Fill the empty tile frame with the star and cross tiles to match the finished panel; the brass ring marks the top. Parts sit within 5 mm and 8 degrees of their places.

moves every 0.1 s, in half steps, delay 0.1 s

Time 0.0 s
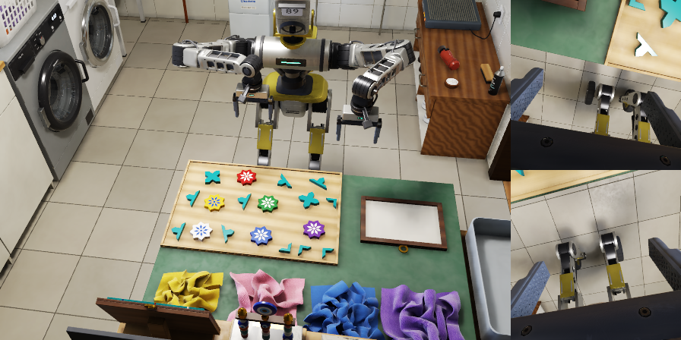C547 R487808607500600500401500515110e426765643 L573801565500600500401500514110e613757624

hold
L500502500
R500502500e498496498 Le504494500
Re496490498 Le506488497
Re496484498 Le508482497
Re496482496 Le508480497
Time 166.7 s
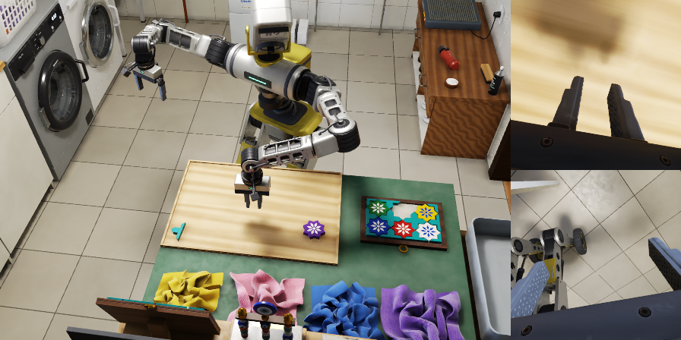C547 R389809645500600500418500558110e393782712 L486838527501600500401501513028e556765533

L394500515500510502500
L394500515500508502500
L394500515500508500500
L395500513498510500500
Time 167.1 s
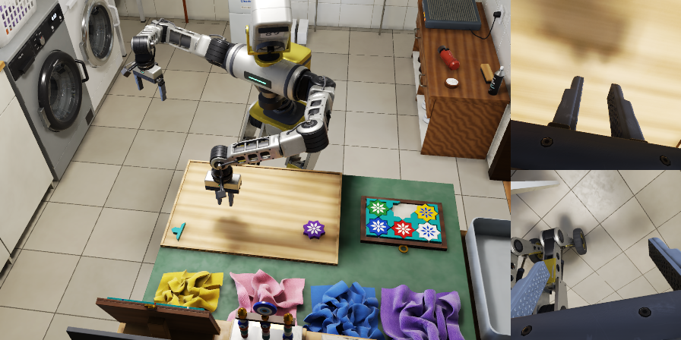C547 R389809645500600500418500558110e393782712 L460838531500600500402500520028e532765533

L392500515500510502500e399516534
L394500515500510502500e398516544
L397500513498508502500
L409500512498508502500
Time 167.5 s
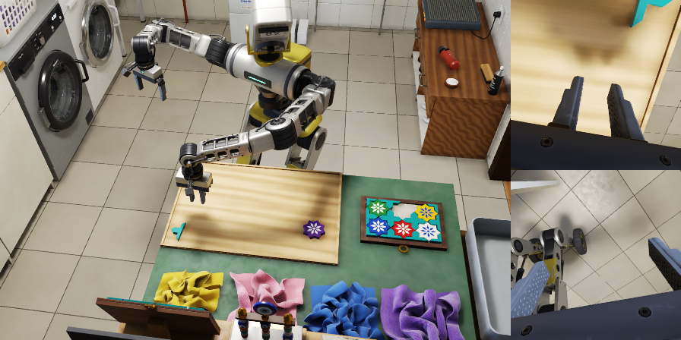C547 R389809645500600500418500558110e393782712 L436838534500600500404500528028e509769541

L427500508500510500500
L452500504500508500500
L472500502
L486498499498502502500
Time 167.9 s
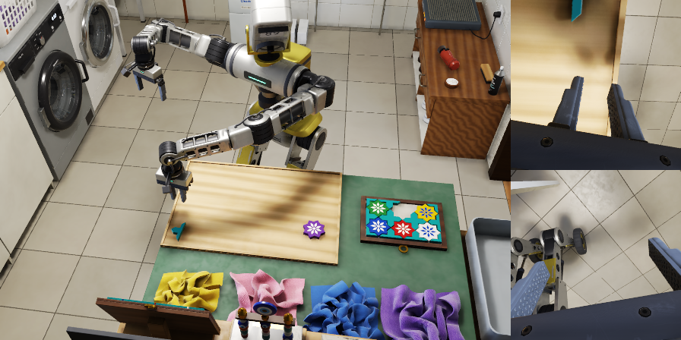C547 R389809645500600500418500558110e393782712 L422838536500600501406500533028e492775553

hold
hold
hold
B504500505
B516500519
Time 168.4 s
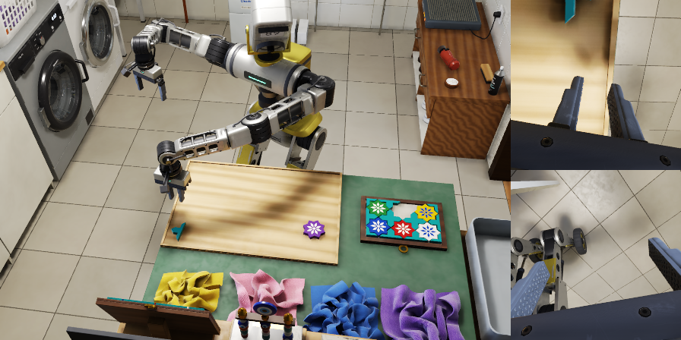C547 R389809645500600500418500558110e393782712 L421838536500600500406500534028e490776555

B529501533
L501504494 B533501537
R501500496 B526501528
B511500512
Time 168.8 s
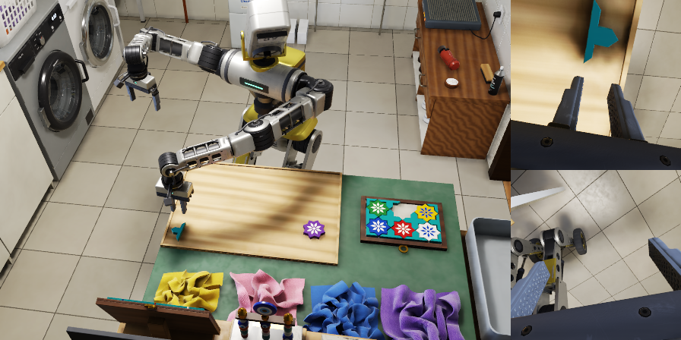C547 R384809626500600500414500551110e382782693 L425838520500600500403500526028e492776545

R501498506 L499496506
hold
hold
hold
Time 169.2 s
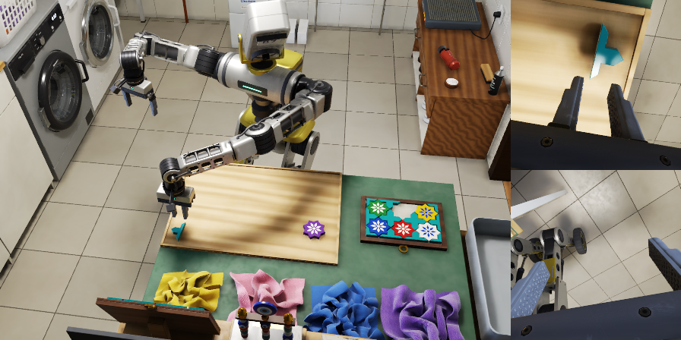C547 R383809622500600500413500549110e380782689 L426837517500600500403500524028e493776543

hold
L500526500
L500550500500498500500
L500556502
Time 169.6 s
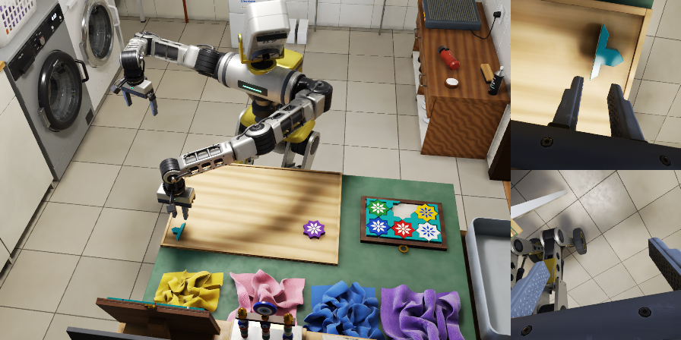C547 R383809622500600500413500549110e380782689 L426840517500600500403500524028e493777543

L500546500
L500532500
L500518500
L500508500
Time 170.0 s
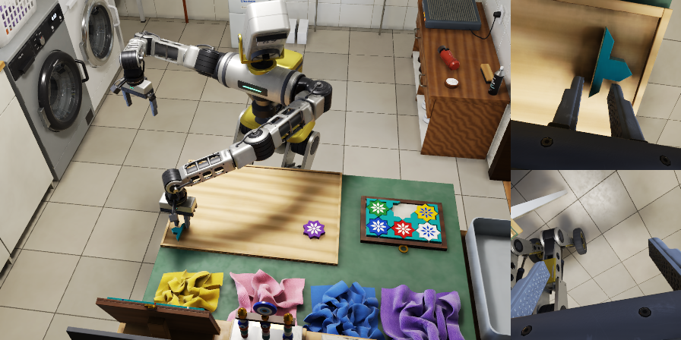C547 R383809622500600500413500549110e380782689 L426850517500600500403500523028e492783543

hold
hold
L500500500500500500472
hold
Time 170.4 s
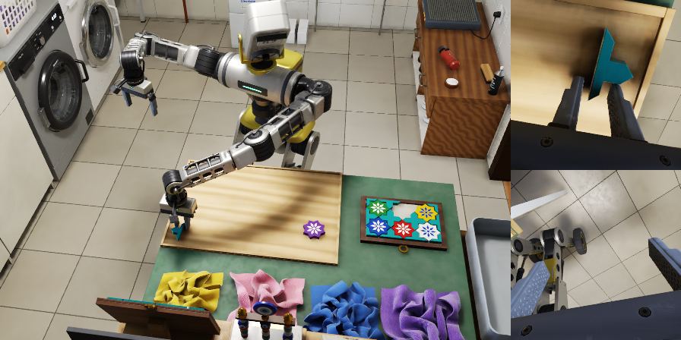C547 R383809622500600500413500549110e380782689 L426851517500600500403500523028e492784544

hold
hold
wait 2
L500484500
L502468500
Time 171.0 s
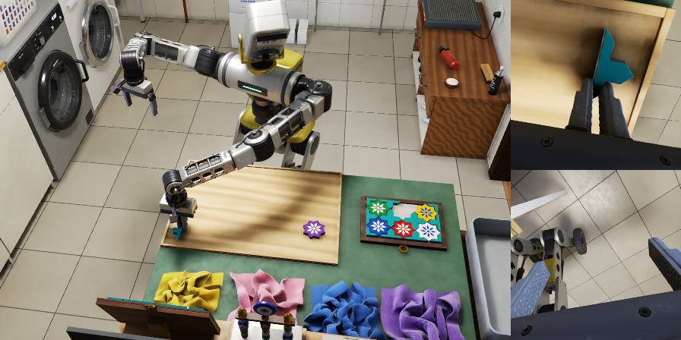C547 R383809622500600500413500549110e380782689 L426851517500600500403500523009e492784544

L512462500500494500500
L525464499500488500500
L547470499500484500500e556456460
L567474500500478500500e576458451
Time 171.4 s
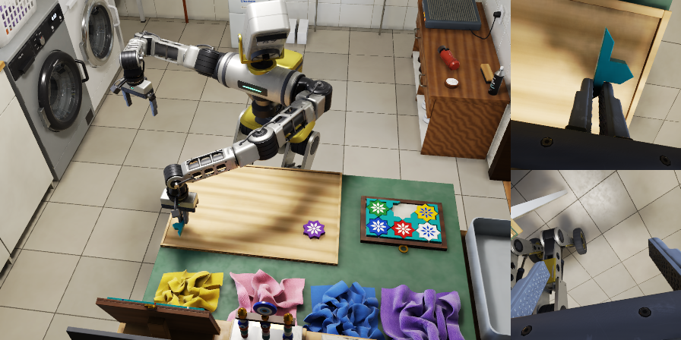C547 R383809622500600500413500549110e380782689 L427845517500600500402500520009e496778540

L585476502502476500500e592458452
L597480502502476500500
L603488503502476498500
L605496504502476498500
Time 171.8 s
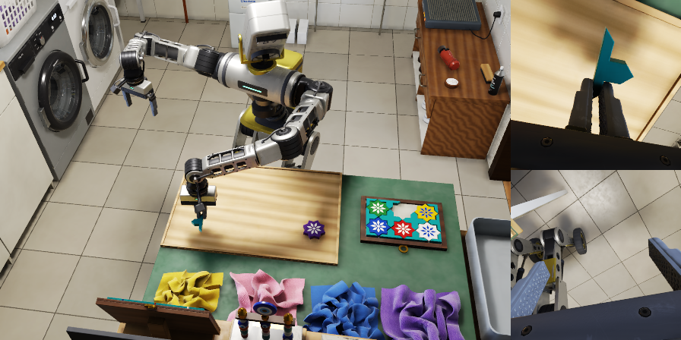C547 R383809622500600500413500549110e380782689 L443839517499600499400499504009e516769529

L605500504500476498500
L603500503500476498500
L603502505500476500500e596484500
L603502505500476500500
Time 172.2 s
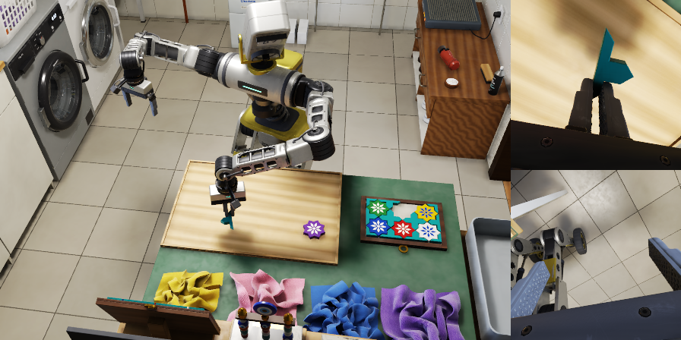C547 R383809622500600500413500549110e380782689 L469838518500600500401500483009e539765525

L602500507502476498500
L604500508502476498500
L602500507500476498500
L602500507500476500500
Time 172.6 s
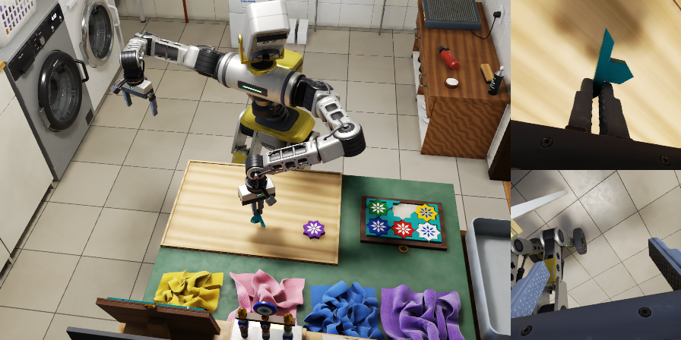C547 R383809622500600500413500549110e380782689 L492838520499600500406499465009e562764528

L602502509500478500500e596516543
L602500509500478498500e594520550
L602500511500476498500e594526561
L604500511500476498500
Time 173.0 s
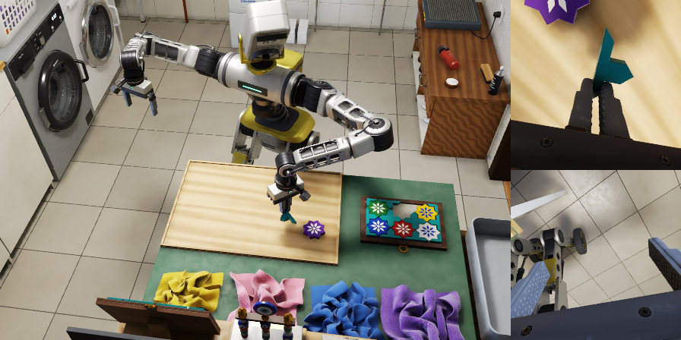C547 R383809622500600500413500549110e380782689 L515838522499600500414499449009e584768538

L602500511500476498500
L601500513500476498500
L601500513500476500500
L603500513500476500500
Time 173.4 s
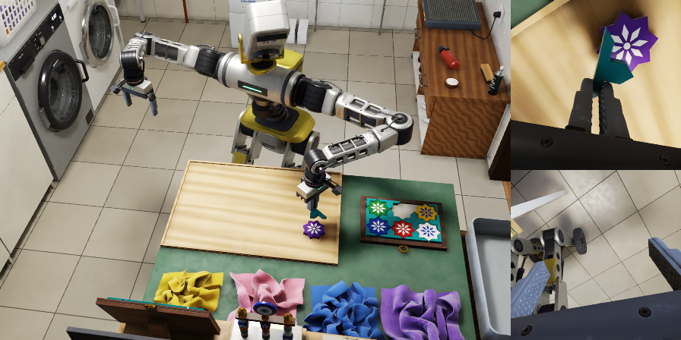C547 R383809622500600500413500549110e380782689 L537838525499600500425499434009e603779555

L603500513500476498500
L603500513500476498500e527556593
L603500513500476498500e520544589
L603500513500476498500e515522584
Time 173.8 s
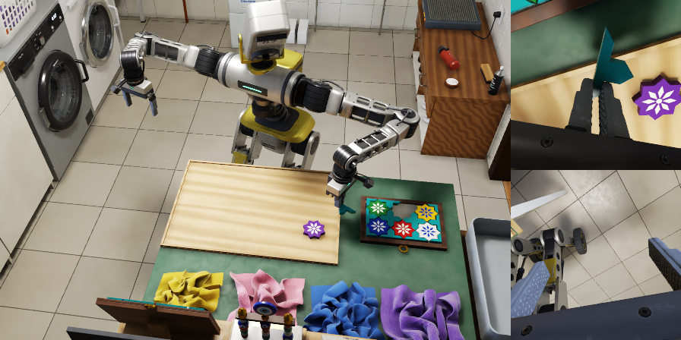C547 R383809622500600500413500549110e380782689 L560838528499600500439499421009e613792577

L605500516500476498500e513498582
L603500515500476498500e509492573
L603500517500476498500e506484566
L603500517500476498500
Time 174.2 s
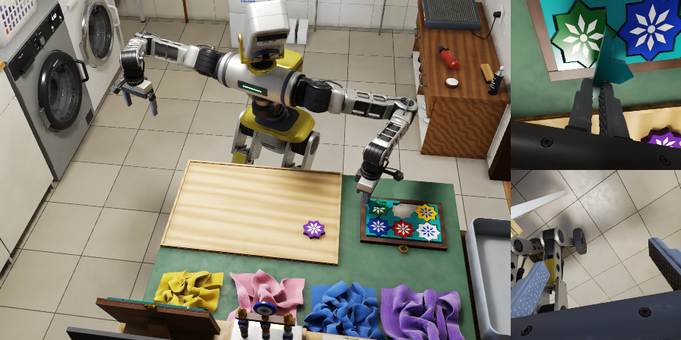C547 R383809622500600500413500549110e380781689 L583838532499600500455499411009e615794595

L603508517500478500500
L599518517500478500500
L585524516500476498500
L569526513500476498500e496508520
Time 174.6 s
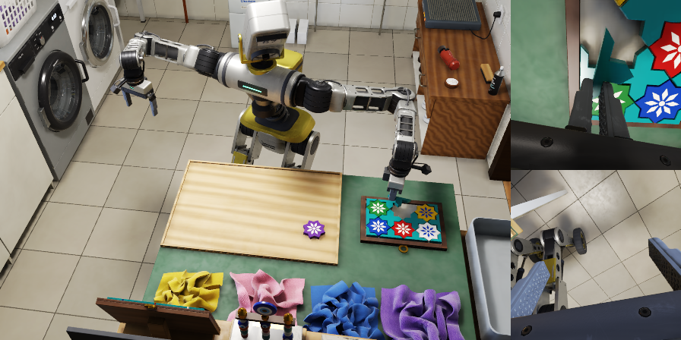C547 R383809622500600500413500549110e380782689 L605840536499600500471500404009e615793607

L547522509500482498500e496514511
L528514505500488500500e497510506
L512506502500494500500e499500504
hold
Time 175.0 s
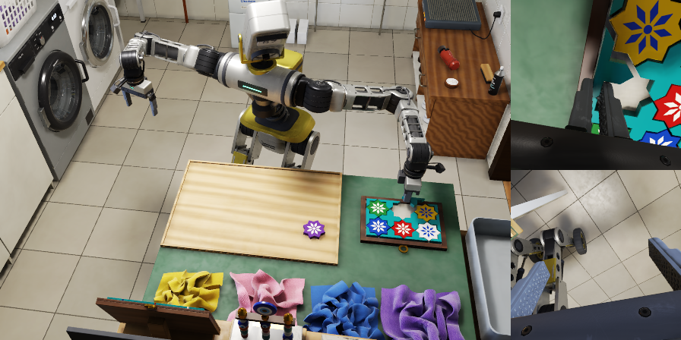C547 R383809622500600500413500549110e380781689 L617845538500600500485500401009e614795610

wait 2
L500500500
hold
L500502498
L499504496
L497510495
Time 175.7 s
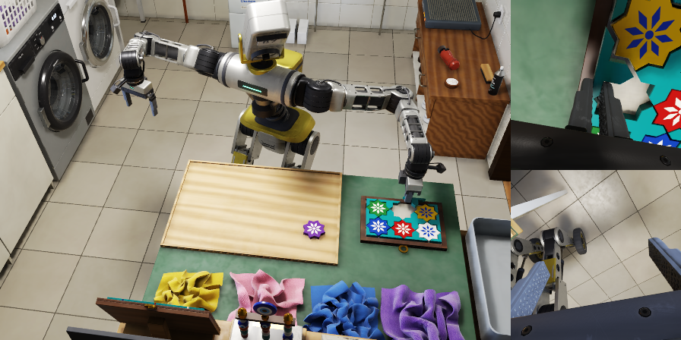C547 R383809622500600500413500549110e380781689 L617845538500600500486500401009e615794610

L498514498
L500516498
L500518500
L500514500
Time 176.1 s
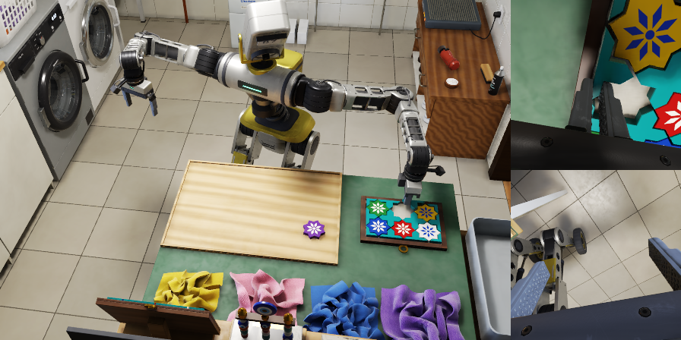C547 R383809622500600500413500549110e380781689 L617848537500600500486500401009e615795609

L500508500
L500504500500500500510
L500502500500500500509
hold
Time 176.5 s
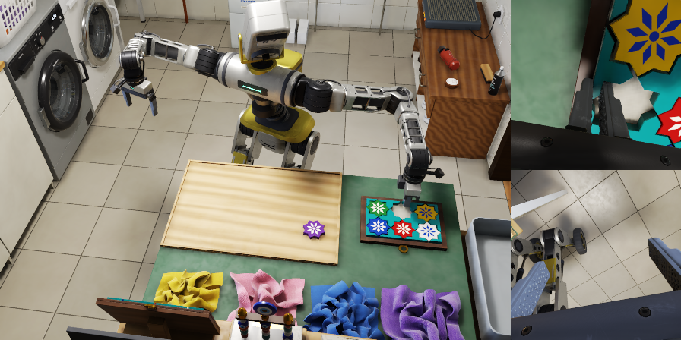C547 R383809622500600500413500549110e380781689 L617850537499600500486500401015e614795609

hold
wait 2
L500484500
L500468500
L490464498
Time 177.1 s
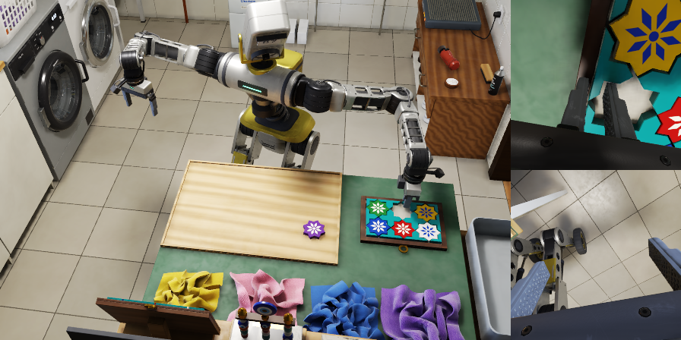C547 R383809622500600500413500549110e380781689 L617850537499600500486500401018e615795609

L477466494500498500540e501500492
L460468486500498500540
L441474481500496500540
L423480475500496500535
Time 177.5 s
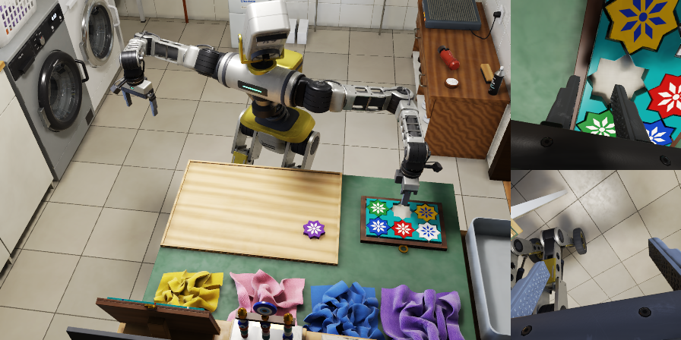C547 R383809622500600500413500549110e380782689 L612841535500600500487500401051e615794607

L411484473500496500500
L408490472500496500500e502496447
L408498470500496500500e499496439
L408500470e497490432
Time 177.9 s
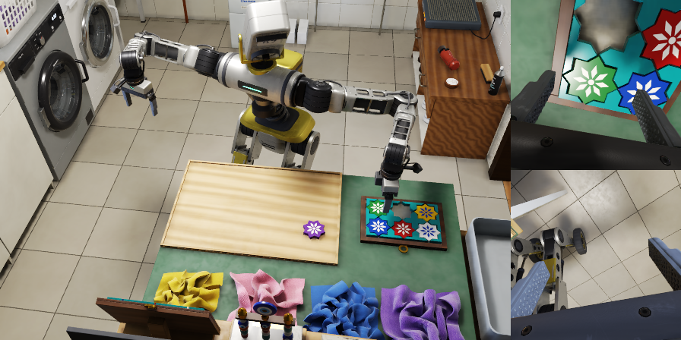C547 R383809622500600500413500549110e380782689 L593838530500600500490500401086e616792598

L408500470500496502500e492484425
L408500470500496502500e488478422
L408500472500496500500e483478419
L406500470500496500500
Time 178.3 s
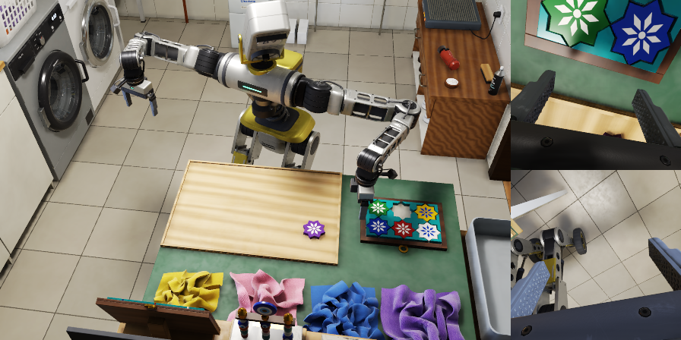C547 R383809622500600500413500549110e380782689 L573838523500600500493500400086e614789581

L408500470500496502500
L408504470500496502500
L410510471
L421514475500496500500
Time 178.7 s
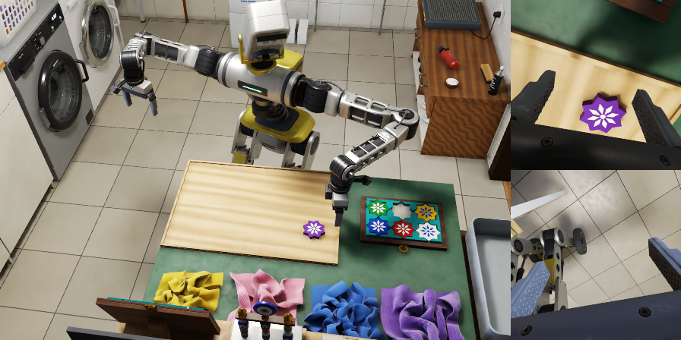C547 R383809622500600500413500549110e380782689 L552838517500600500496500400086e607782562

L439514480
L458512488500498502500
L475508491498498502500
L489504496
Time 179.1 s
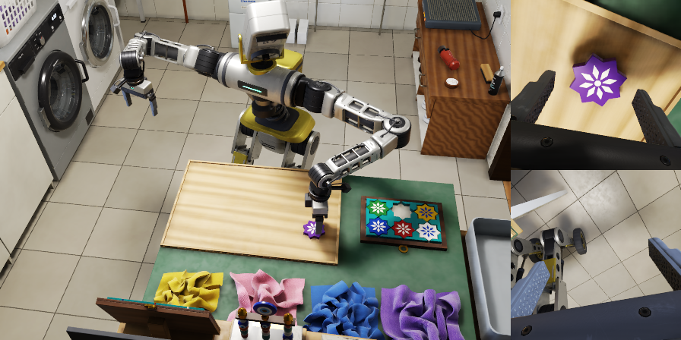C547 R383809622500600500413500549110e380782689 L538841512500600500498500400086e599778549

hold
hold
hold
L500516498
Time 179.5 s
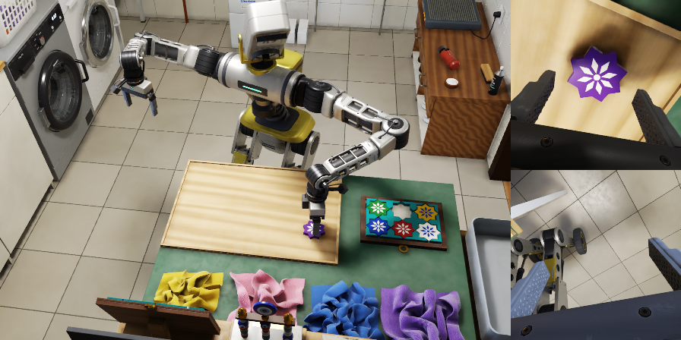C547 R383809622500600500413500549110e380782689 L536842512500600499499499400086e598778548

L498532498
L498534498
L500528500
L500520500
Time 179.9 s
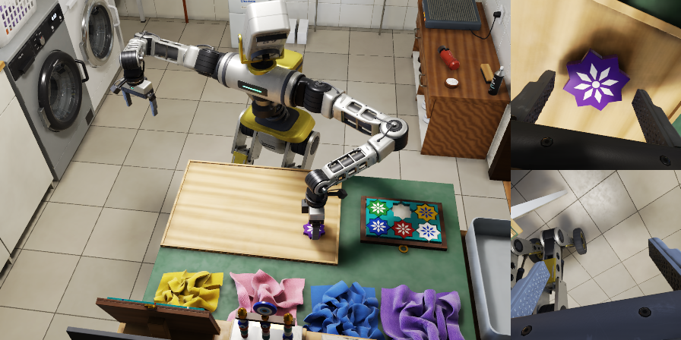C547 R383809622500600500413500549110e380782689 L536848511500600500499500400086e597778548

L500512500
hold
hold
L500500500500500500460
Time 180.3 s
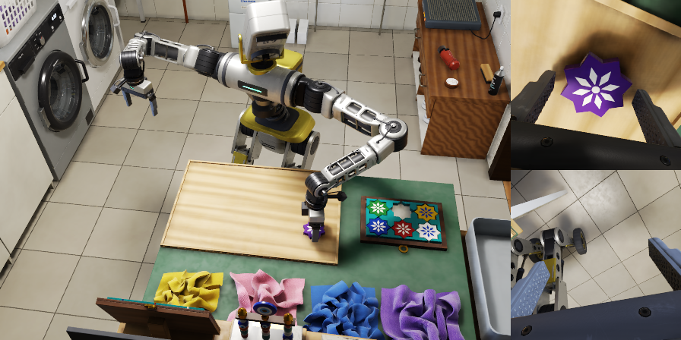C547 R383809622500600500413500549110e380782689 L536850511500600499499499400086e596779547

hold
hold
hold
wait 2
L500484500
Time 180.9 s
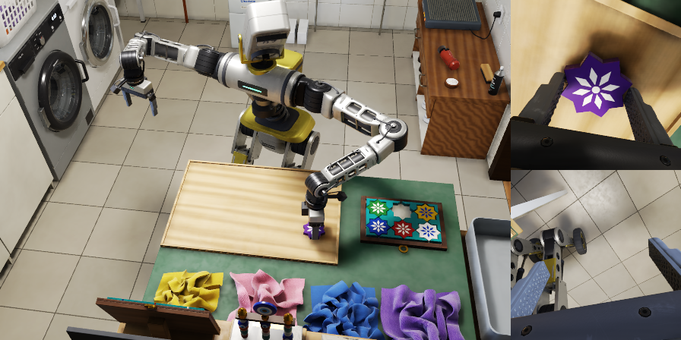C547 R383809622500600500413500549110e380782689 L536850511500600499499499400067e596779547

L502470500
L509464504502502500500
L523464506502506500500
L545468511500512500500
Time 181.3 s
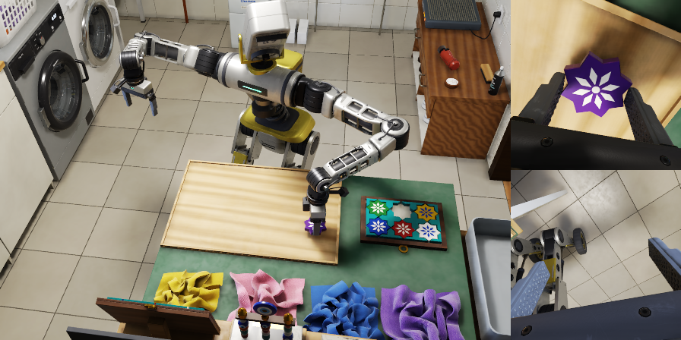C547 R383809622500600500413500549110e380782689 L538844512500600500497500400067e598779549

L564472514500516500500
L582480520500518500500
L596486522500518500500
L599492525500516498500e539534585
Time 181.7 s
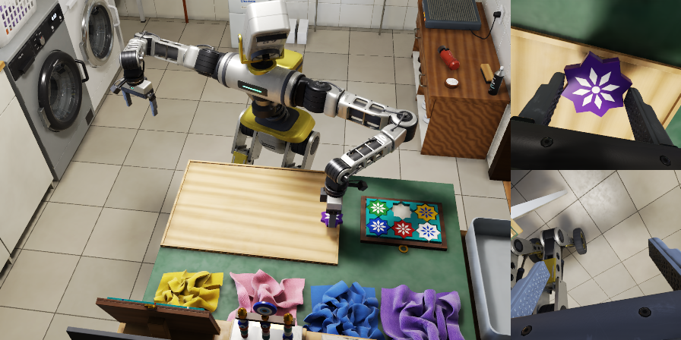C547 R383809622500600500413500549110e380782689 L553839515499600500485500401067e606781560

L599498525500516498500
L599500523500518500500
L601500523500518498500
L599500523500516498500
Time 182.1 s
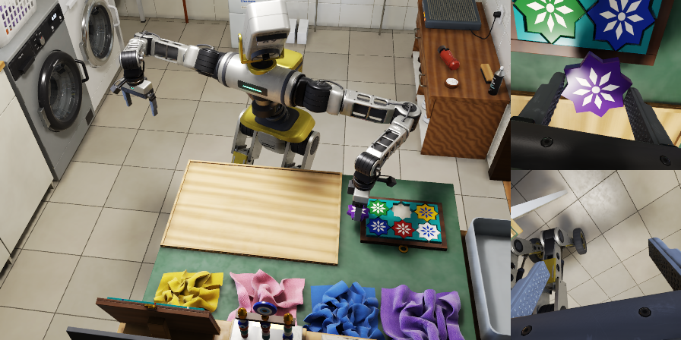C547 R383809622500600500413500549110e380781689 L575838521499600500472499404067e614788579

L599502523500516498500e507520562
L599508523500518500500e503518558
L598516523500518500500e501512549
L584522520500518498500
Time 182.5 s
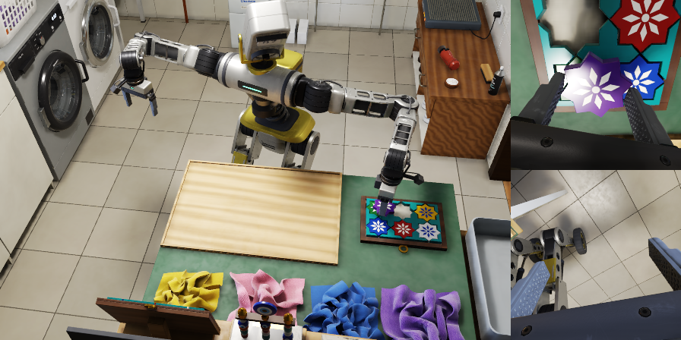C547 R383809622500600500413500549110e380782689 L597839526499600500460500408067e616792594

L568524517500516498500
L547518511500514500500
L528512505500510500500
L512506502
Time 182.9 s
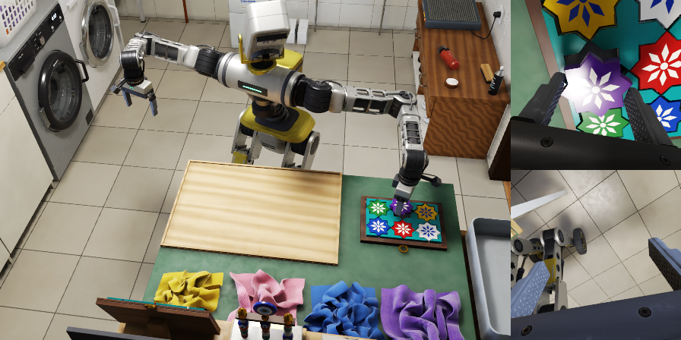C547 R383809622500600500413500549110e380782689 L611844529499600500450500413067e616793601

hold
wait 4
L498498500
hold
L498500498
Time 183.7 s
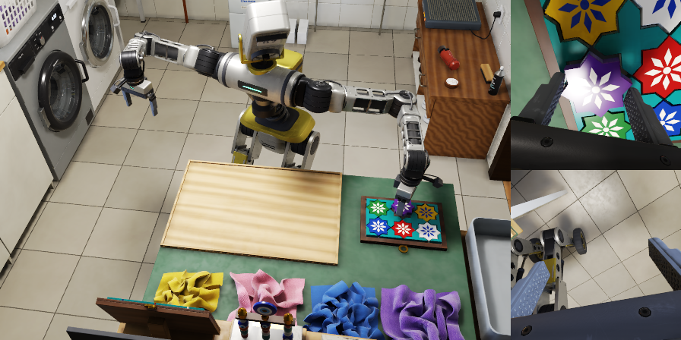C547 R383809622500600500413500549110e380782689 L612844529500600500449500414067e616793601

hold
L500500500
hold
L500502500
L500508500
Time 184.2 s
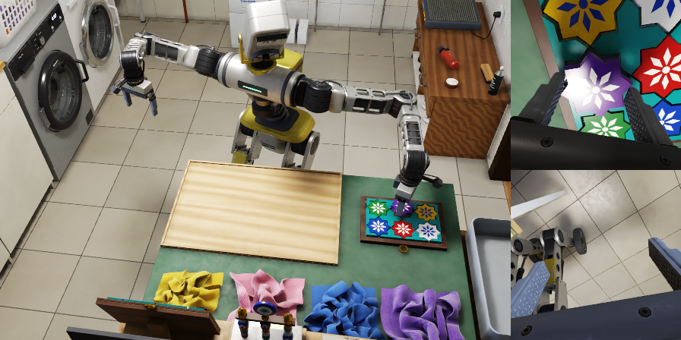C547 R383809622500600500413500549110e380782689 L611844529500600500449500414067e616793601

L502512500
L502514500
L500514500
L500510500
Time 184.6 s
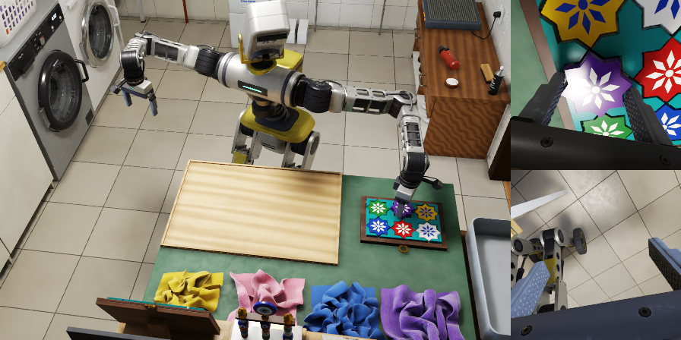C547 R383809622500600500413500549110e380782689 L612847529500600500449500414067e616793601

L500506500
L500504500500500500510
L500502500500500500509
hold
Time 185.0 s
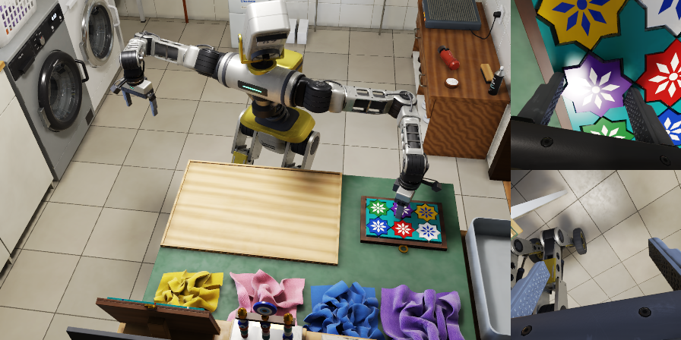C547 R383809622500600500413500549110e380782689 L612849529500600500449500414077e616793601

hold
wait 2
L500484500e499506504
L498466502
L495450503
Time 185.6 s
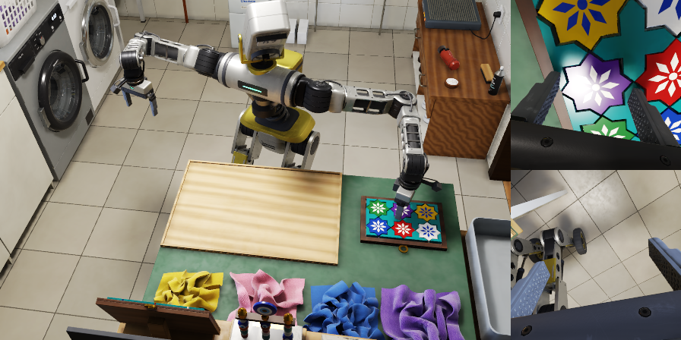C547 R383809622500600500413500549110e380782689 L612847529500600500449500414076e616794601

L493438507500500500514
L487426514e504468509
L482418519e506448513
L477416524e505438519
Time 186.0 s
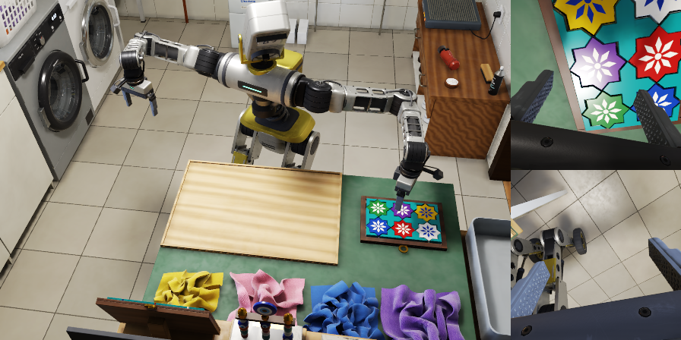C547 R383809622500600500413500549110e380782689 L610834531500600500449500414090e616790602

Re500500498 L472422527e500436520
L473436525e498448520
L478454520e497462516
L490476512e498478512
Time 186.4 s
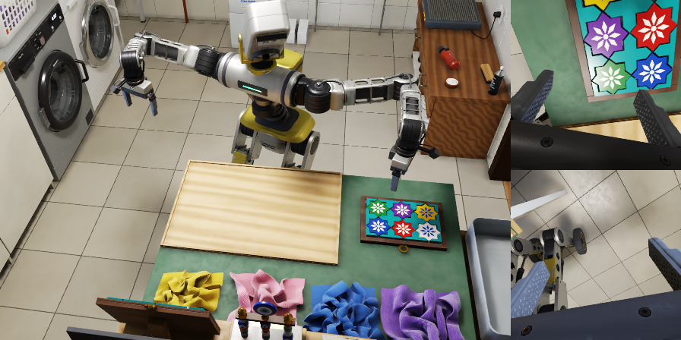C547 R383809622500600500413500549110e380782689 L604817536500600500449500414090e616777606

hold
L500500500500500500500
hold
hold
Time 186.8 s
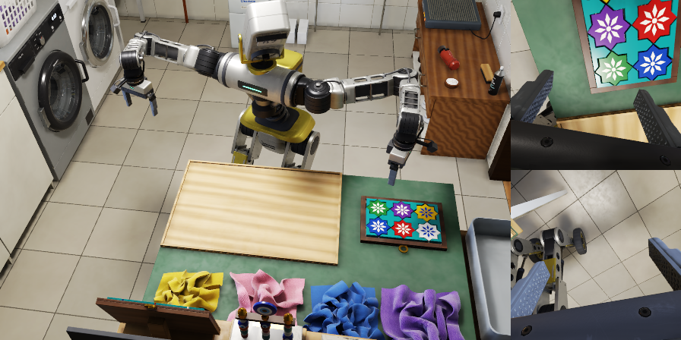C547 R383809622500600500413500549110e380782689 L603814538500600500449500414090e616774607

hold
hold
hold
hold
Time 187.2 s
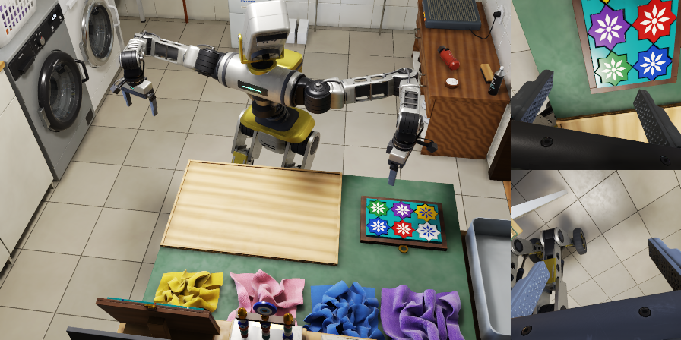C547 R383809622500600500413500549110e380782689 L603814538500600500449500414090e616774607

hold
hold
hold
hold
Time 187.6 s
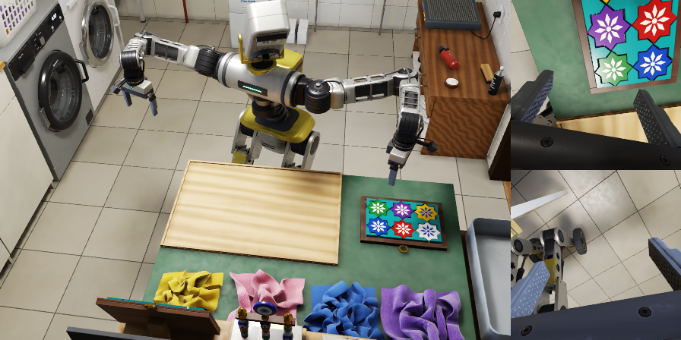C547 R383809622500600500413500549110e380782689 L603814538500600500449500414090e616774607

done
